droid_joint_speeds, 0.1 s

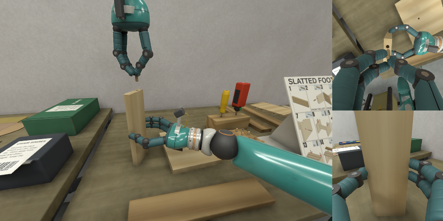R joints 40 23 -40 76 134 -32 -9, 518 76 877, 31 95 1, 95 -31 1, 63, tips 0 -41 145, 12 39 146, -12 39 146. L joints 117 43 -94 79 -69 82 -52, 528 83 1051, 5 3 -100, -31 -95 -5, 0, tips 0 8 145, 12 -9 146, -12 -3 145. Torso joints 477. Base. Head 0 22. Camera 201 0 1068, 93 0 -38, 0 -100 0

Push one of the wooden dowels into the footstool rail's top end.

[0.00, 0.00, 0.00, 0.01, 0.00, 0.00, 0.00, 0.62, 0.000, 0.000, 0.000, 0.000, -0.008, -0.011, 0.000, 0.000, 0.000, -0.08, 0.04, -0.03, 0.14, -0.11, -0.17, 0.10, 1.00, 0.000, 0.000, 0.000, 0.000, 0.000, 0.000, 0.000, 0.000, 0.000, 0.000, 0.000, 0.000, 0.00, 0.00, 0.00]
